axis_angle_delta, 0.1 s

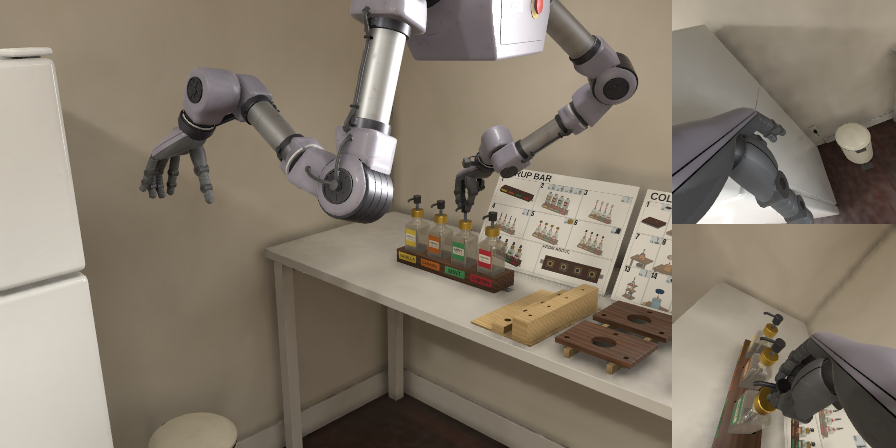R 231 -486 209, 6 1 -100, 81 -58 5, 13, tips 16 32 124, 22 60 125, 5 60 124, -12 43 55, -28 40 51. L 430 330 406, 0 0 -100, -100 0 0, 96, tips 15 12 123, 26 -105 124, 5 -106 125, -16 -106 122, -40 -102 103. Base. Camera -504 1157 703, 56 -78 -29, -82 -57 -4

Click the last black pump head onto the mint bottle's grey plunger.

right position: 0.0 0.0 -1.1; rotation: 0.43 0.64 -0.63 0.1; gripper: 0.0; thumb: 0.5 3.3 -1.5; index: -0.2 -1.9 -0.8; middle: 0.0 -1.7 -0.9; ring: 0.0 -0.1 0.0; little: 0.0 -0.1 0.0
left position: 0.0 0.1 0.0; thumb: 0.0 0.0 0.0
base: 0.0 0.0 0.0
